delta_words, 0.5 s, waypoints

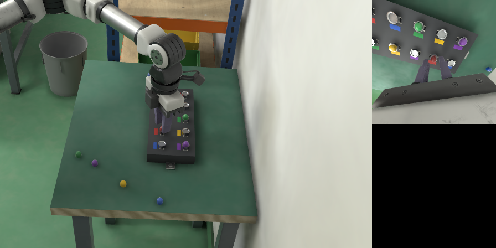R 9 840 877, 0 100 0, 51 0 -86, 26. Camera 1701, 6 69 72, 100 -8 0

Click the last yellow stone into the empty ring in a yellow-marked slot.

R left 75 up 6 near 139 tipaway 0
